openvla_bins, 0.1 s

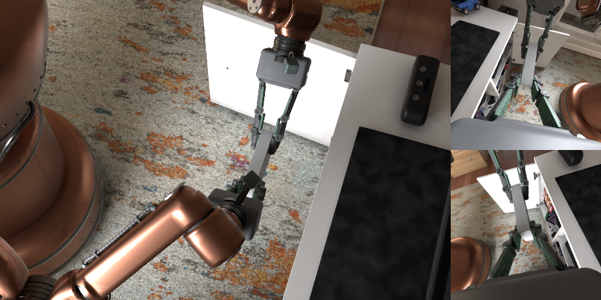R 49 73 1360, 24 -26 93, 95 27 -17, 24. L 80 -18 1392, -23 95 23, -95 -27 17, 24. Camera 1829, -3 -47 -88

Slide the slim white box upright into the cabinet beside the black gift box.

128 128 128 128 129 128 39 128 128 128 128 128 128 119
